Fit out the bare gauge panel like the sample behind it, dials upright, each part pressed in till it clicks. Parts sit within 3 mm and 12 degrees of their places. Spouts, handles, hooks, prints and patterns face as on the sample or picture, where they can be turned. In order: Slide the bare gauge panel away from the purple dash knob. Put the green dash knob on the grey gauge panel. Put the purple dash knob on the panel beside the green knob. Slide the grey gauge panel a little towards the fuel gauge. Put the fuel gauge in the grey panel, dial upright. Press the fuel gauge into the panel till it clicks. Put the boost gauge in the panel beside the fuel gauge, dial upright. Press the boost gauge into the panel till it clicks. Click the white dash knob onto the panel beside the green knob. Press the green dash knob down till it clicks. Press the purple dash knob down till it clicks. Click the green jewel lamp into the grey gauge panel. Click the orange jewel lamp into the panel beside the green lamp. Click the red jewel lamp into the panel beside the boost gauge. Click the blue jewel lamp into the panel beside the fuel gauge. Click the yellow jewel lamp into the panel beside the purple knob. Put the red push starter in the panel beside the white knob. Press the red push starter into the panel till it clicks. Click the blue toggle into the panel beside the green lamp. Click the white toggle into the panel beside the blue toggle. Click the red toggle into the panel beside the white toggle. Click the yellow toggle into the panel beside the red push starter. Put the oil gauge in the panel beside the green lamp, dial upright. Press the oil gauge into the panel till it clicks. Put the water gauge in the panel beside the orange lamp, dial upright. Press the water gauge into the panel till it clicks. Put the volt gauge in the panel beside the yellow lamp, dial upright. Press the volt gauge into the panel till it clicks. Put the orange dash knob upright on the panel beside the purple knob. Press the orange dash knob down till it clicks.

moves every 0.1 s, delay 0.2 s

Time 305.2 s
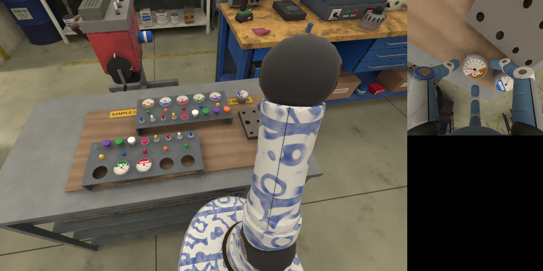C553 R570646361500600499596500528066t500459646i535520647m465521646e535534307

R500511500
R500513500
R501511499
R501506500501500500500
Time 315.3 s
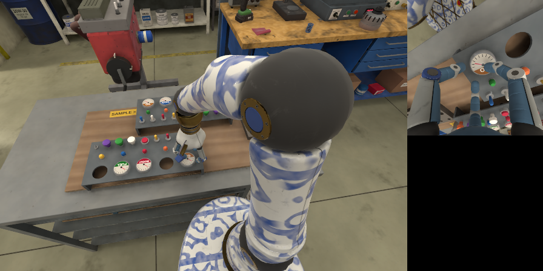C553 R498641343500600500432500574053t500465647i529517647m471517646e527528286

R554498514500499499500t500498500
R554499514500499499500
R554500514500499499500m499500500
R554500514500499499500
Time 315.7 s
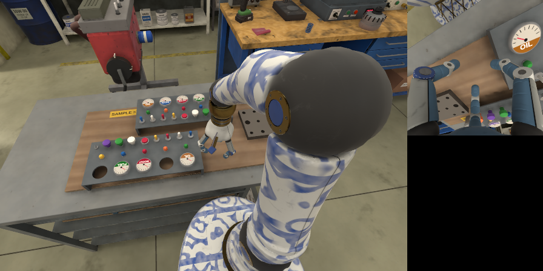C553 R522640349499600500431500572065t500459646i535521647m465520646e533527286

R555500514500499499500
R555500514501499500500
R554500514
R554500514500499499500e505506522
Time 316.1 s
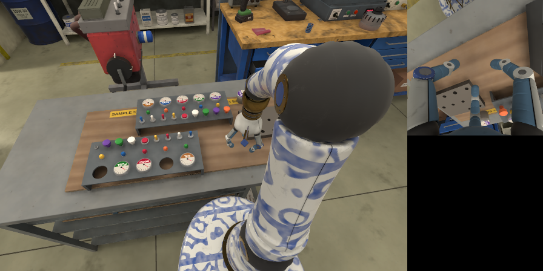C553 R545640355499600500430500571066t500459646i535521647m465520646e536528291

R554501514500498499500
R553501515
R554502514
R555504514501499499500
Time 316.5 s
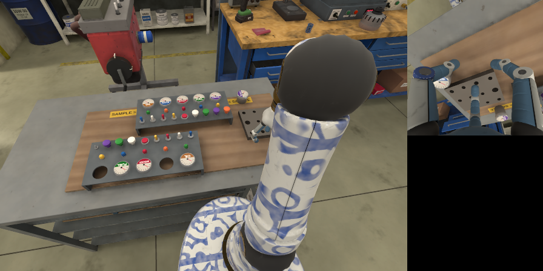C553 R569640362499600499428500570066t500459646i535521647m465520646e540532302

R548509513
R536516510
R522516506
R510509503
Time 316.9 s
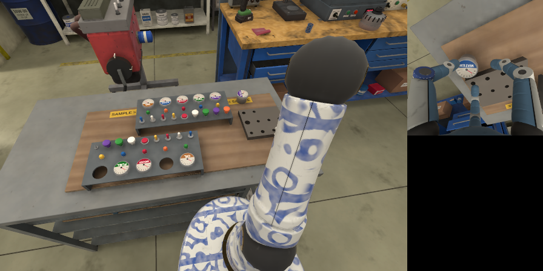C553 R589644367499600499428500569066t500459646i535521647m465520646e547538313

hold
R499500500
hold
hold
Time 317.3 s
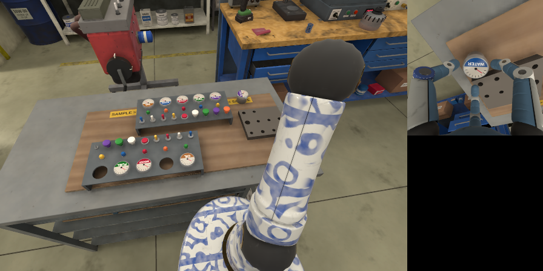C553 R592646368500600500428500569066t500459646i535521647m465520646e549539315

R499505499
R498511499
R499512499
R499511500
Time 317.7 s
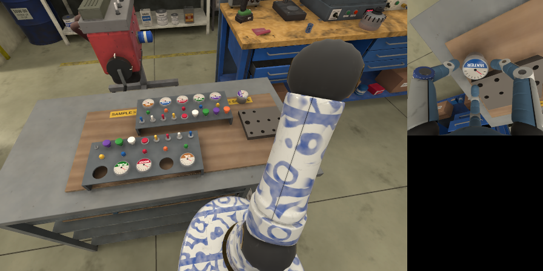C553 R591649368500600500428500569066t500459646i535521647m465520646e549540315

R500506500
R500502500
hold
hold
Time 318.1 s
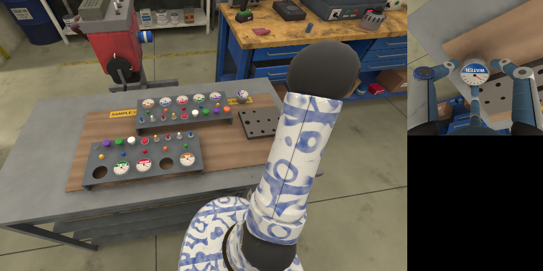C553 R591652368500600500428500569066t500459646i535521647m465520646e549541317

Rt500505500i496497500m504498500
hold
Rt500505500i495497500m504498500
Rt500505500i495497500m504498500
Rt500502500i495497500m504498500
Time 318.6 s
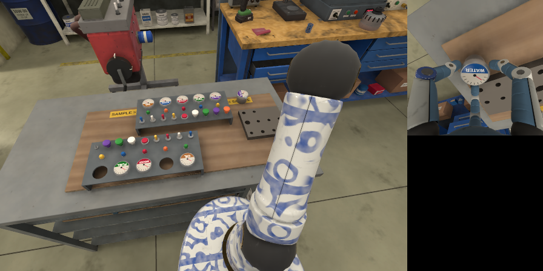C553 R591652368500600500428500569056t500464647i531518647m469518646e549541317

Rt500499500i499500500m504498500
Rt500510497i487493495m512493496
Rt500521493i475486489m524486490
Rt500529488i466480481m533481482
hold
R499492500500503500500i468480482
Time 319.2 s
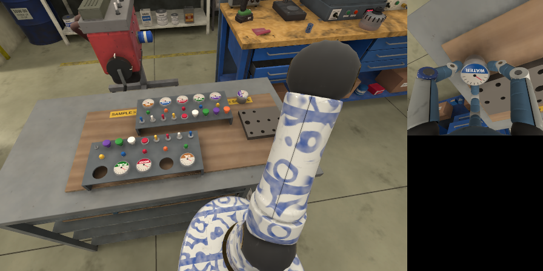C553 R591652368500600500428500569051t500466646i528517646m471517646e549541317

R497478499500509500500
R487467497500518500500
R474462493499526500500
R462467491499530500500
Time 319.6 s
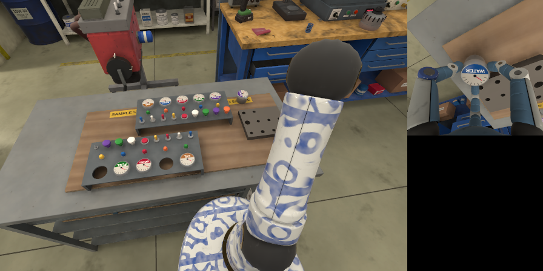C553 R590646367500600500435500576051t500467646i528517646m471517646e546538312

R454477489499531500500
R449487488499531500500
R447493487499532500500
R447497487500532500500
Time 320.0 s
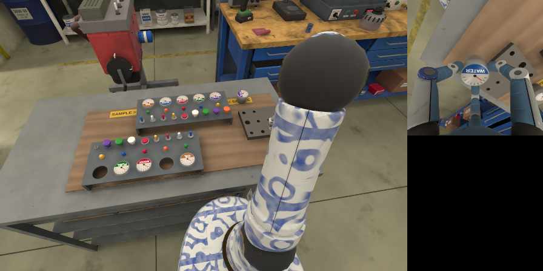C553 R573634363500600500474500597051t500467646i528517646m471517646e538531299

R446499487500532501500
R446500487499532501500
R447500487499532500500
R446499487499532500500
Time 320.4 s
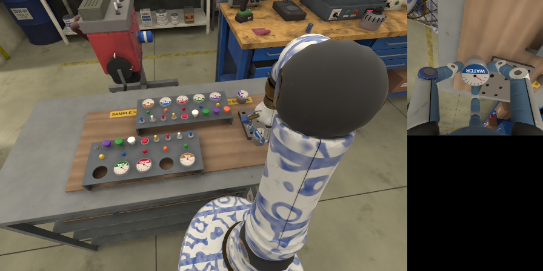C553 R550632357500600500522500598051t500467646i528517646m471517646e534527288

R446499487500532501500t500526489i469479482
R446499487500532501500
R448500487500532500500
R447500488500532500500
